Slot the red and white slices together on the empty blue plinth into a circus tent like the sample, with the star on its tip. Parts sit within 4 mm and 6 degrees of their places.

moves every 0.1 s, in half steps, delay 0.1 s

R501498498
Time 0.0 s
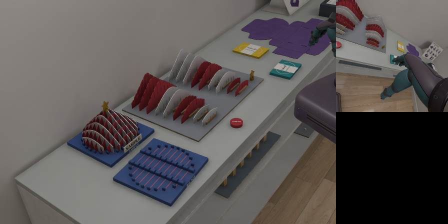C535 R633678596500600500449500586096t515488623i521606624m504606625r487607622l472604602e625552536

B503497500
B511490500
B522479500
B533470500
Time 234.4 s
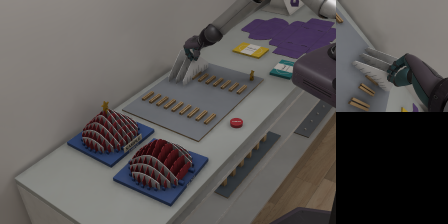C535 R515720673509592539418485555000t515538625i524553626m507553626r491540566l478539559e590612611

R503482500t500504498i499498499m499497498r500500498l501500498
R503476500r500500497
R503472500l501500497
R504472498r500500497
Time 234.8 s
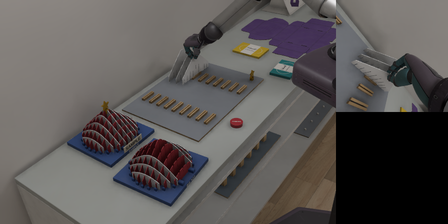C535 R515717673509592539418485555000t515538624i524553626m506552626r491540564l479539558e590610611

R503476500
R503482500r499501498l500501499
hold
R504496498
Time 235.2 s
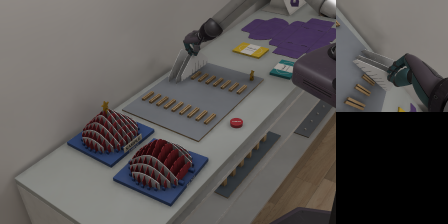C535 R515714673509592539418485555000t515538624i524553626m506552625r490540562l479539556e590607610

hold
hold
R503502497
R501504493502498501500
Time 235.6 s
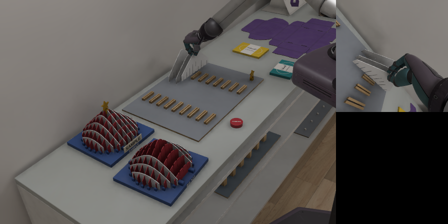C535 R515714673509592539418485555000t515538624i524553626m506552625r490541561l479540555e590607610

R497494476500494500500
R494480455500488500500
R486468427500480500500
R482464404500474500500
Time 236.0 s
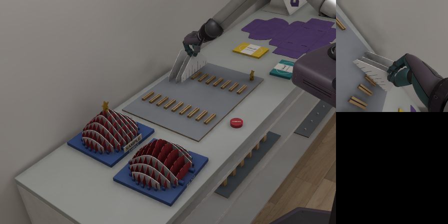C535 R514713668507591540415485551000t515538624i524553626m506552625r490541561l479540555e591605610

R480466388501468498500e524458497
R478466378501466498500
R476470374500464497500
R476470371500464497500
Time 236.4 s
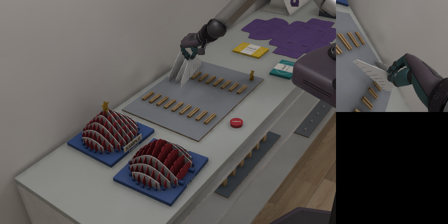C535 R510707649501591541407485534000t515538624i524553626m506552625r490541561l479540555e595598609

R476472371500464497500
R476472371501464498500e500474487
R474472373500464500500
R476472374498464499500
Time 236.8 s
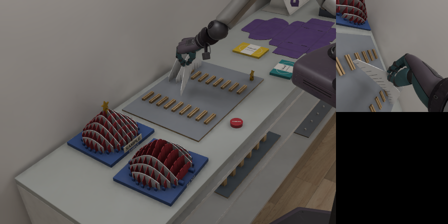C535 R504702627493591541402486513000t515538624i524553626m506552625r490541561l479540555e595592606

R476472374500464497500
R477472373500464497500
R476472371500464497500
R476472374501464498500e479480472
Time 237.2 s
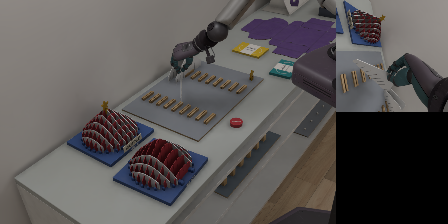C535 R499698605486591539401488492000t515538624i524553626m506552625r490541561l479540555e592587602

R476472374501464498500
R476472374501464498500
R476470374498462499500
R474470373498462499500
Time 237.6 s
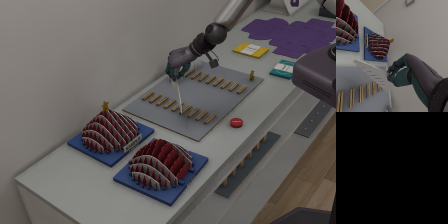C535 R494693583479591536405489471000t515538624i524553626m506552625r490541561l479540555e588583597

R476472374500464497500
R476472374501464498500
R476472374501464498500
R476470374501464498500
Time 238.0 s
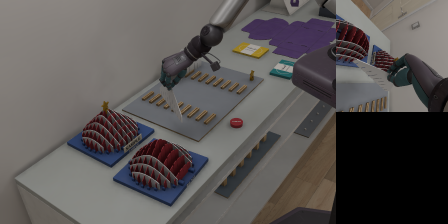C535 R489689561472591531414490451000t515538624i524553626m506552625r490541561l479540555e582579588

R476470374500464497500
R476472374500464497500
R474474373498464499500
R475478376500464500500
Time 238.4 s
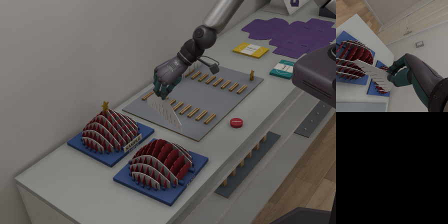C535 R484684539468592524426492433000t515538624i524553626m506552625r490541561l479540555e576575576

R475484379500466500500
R478494387501468498500
R483510406501474498500t499504499m500498499l500500499
R487520429500480500500
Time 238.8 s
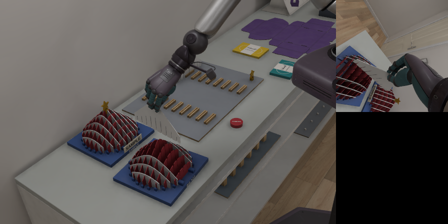C535 R480682518464592518441493420000t515538624i524553626m506552625r490541561l479540555e570575565

R494526458500486500500
R498522477
R501514490
hold
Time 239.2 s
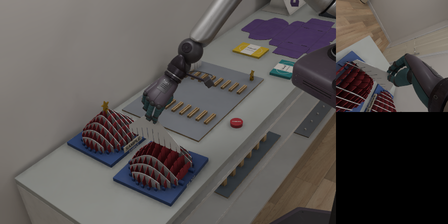C535 R478686511464592515448493415000t514538624i524553626m506552625r490541561l478540555e565579561

hold
hold
hold
hold
hold
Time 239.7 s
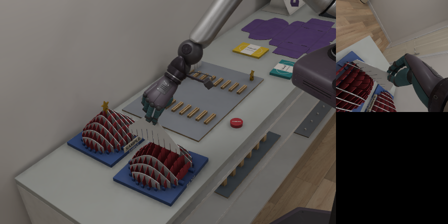C535 R478687511463592515448493415000t514538624i524553626m506552625r490541561l478540555e565580561

hold
R506504502496494499500
R509508505494488498500
R508510506494488498500
R506508502
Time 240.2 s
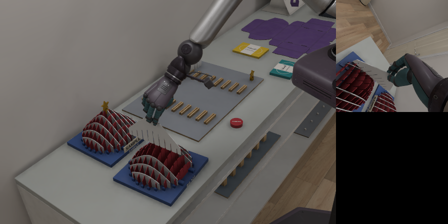C535 R478688511464592513450492414000t514538624i524553626m506552625r490541561l478540555e565582564

R504510498
R504512498
R503516500
R503520500
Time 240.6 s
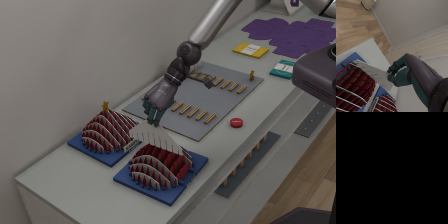C535 R479690511464593510453491412000t514538624i524553626m506552625r490541561l478540555e564585567

R503524500
R503528500
R504532501
R506534500
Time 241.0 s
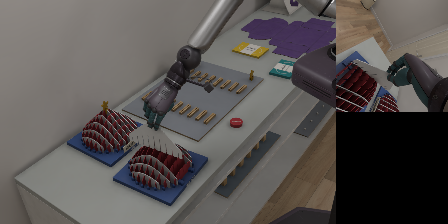C535 R479694511464593510453491412000t514538624i524553626m506552625r490541561l478540555e563588568

R504532501
R503532500
R503532500
R503534500
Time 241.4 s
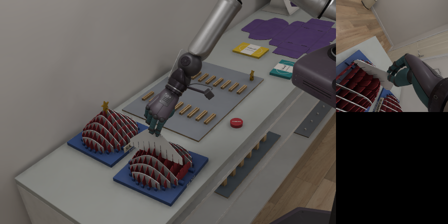C535 R479700511464593510453491412000t514538624i524553626m506552625r490541561l478540555e561593570

R503532500
R503532500
R503532497
R503532497
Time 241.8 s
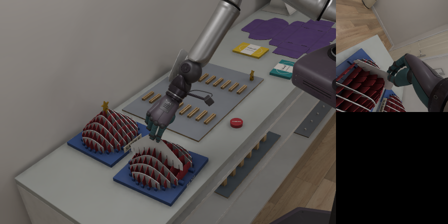C535 R479706511464593510453491412000t514538624i524553626m506552625r490541561l478540555e559599572

R503532497
R501532498
R503534500
R503530500
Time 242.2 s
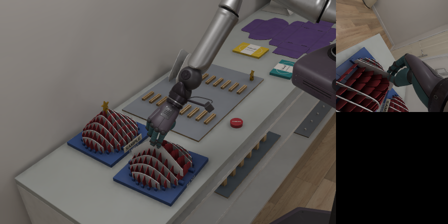C535 R479712511464593510453491412000t514538624i524553626m506552625r490541561l478540555e557605573

R503522500
R503510500
hold
hold
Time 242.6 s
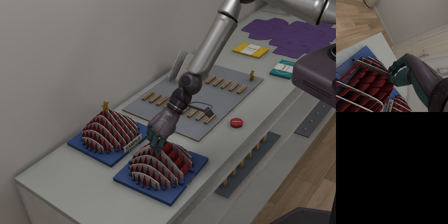C535 R478716511464593510453491412000t514538624i524553626m506552625r490541561l478540555e557609573

hold
Rt500503499m500499500
Rt500501500i500499500
Rt500499500i500501500m500501500
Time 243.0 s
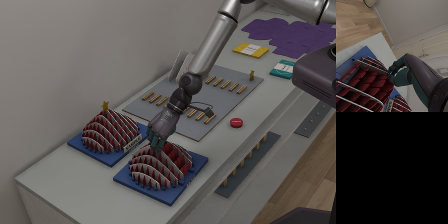C535 R479716511464593510453491412000t514538624i524553626m506552625r490541561l478540555e557609574

R503498500t500497500i500503500m500503500
Rt500495500i500505500m500505500
Rt500493500i500510500m500510500r500500502l500500502
Rt501495500i500507500m500508500r500499503l501499503
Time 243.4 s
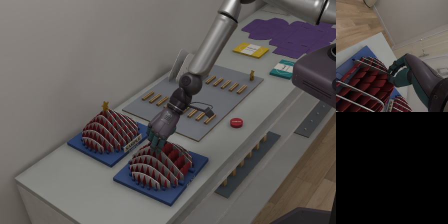C535 R479716511464593510453491412005t514535625i524556626m506555626r490541561l478540555e557609574

Rm500504500l501499504
Rr500500502
Rr500500502
Rl500500501
hold
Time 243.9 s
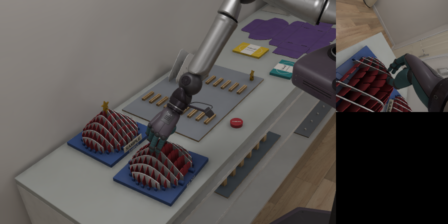C535 R479716511464593510453491412017t515531624i524563626m506562626r490540565l479539559e557609573

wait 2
R503496500
R503488500
R503474500
R503452503
R505432507499502502500
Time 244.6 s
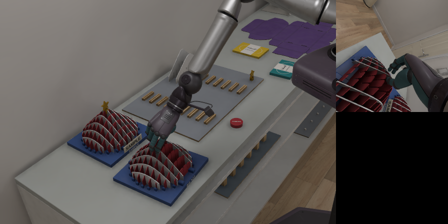C535 R478715511464593510453491412017t515531624i524563626m506562626r490540566l479539559e557607573

R508422525497508500500
R512422544494512500500
R516434574490520499500
R520450596486526498500
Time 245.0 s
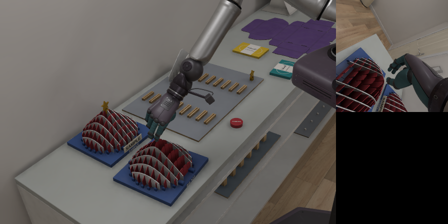C535 R479703515464593510450490414017t515531624i524563626m506562626r490540566l479539559e561597575

R523468617483530499500
R526484627481534497500
R526496633481534497500
R528506634481536497500
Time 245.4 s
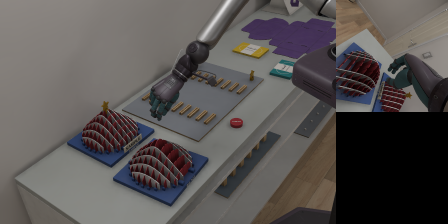C535 R482696530466594508438484423017t515531624i524563626m506562626r490540566l479539559e572594589

R528510634482536500500
R528510634482536500500
R528510634483536499500
R526510633481534497500
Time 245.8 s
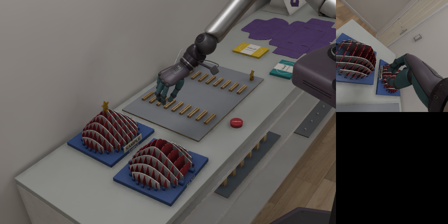C535 R487698556468595504421476443017t515531624i524563626m506562626r490540566l479539559e586601605

R526510633481534497500
R526512633480536499500
R528510634482536500500
R528512634483536499500
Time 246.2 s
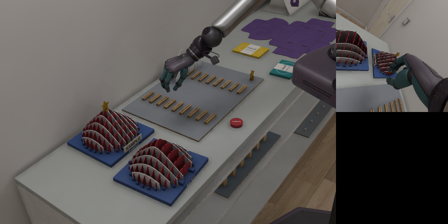C535 R491700579470595499411472464017t515531624i524563626m506562626r490540566l479539559e599606614

R528510634481536497500
R528512634481536497500
R528510634480536499500
R529510632482536500500e529514512
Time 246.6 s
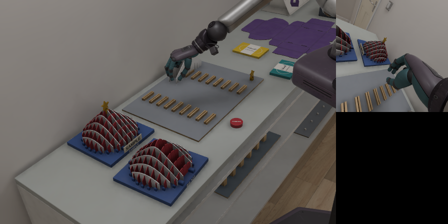C535 R495702602471595495405470487017t515531624i524563626m506562626r490540566l479539559e608610619

R529510632483534499500e520506507
R528510634483534499500e510504503
R528510634483536499500e503508503
R528512634483536499500e493506499
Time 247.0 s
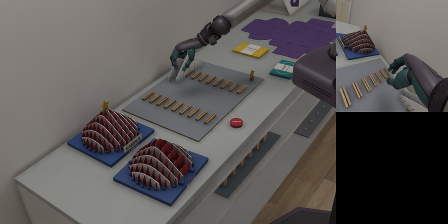C535 R499704623470595491405470507017t515531624i524563626m506562626r490540566l479539559e613612620

R528510634483536499500e483510499
R526510633481536497500
R527510631481536497500
R527512631483536499500
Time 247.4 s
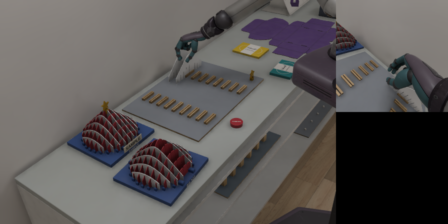C535 R504706646468594487409474531017t515531624i524563626m506562626r490540566l479539559e611613620

R527512628483534499500
R527514623483534499500
R522514603486528498500
R518516584490524499500
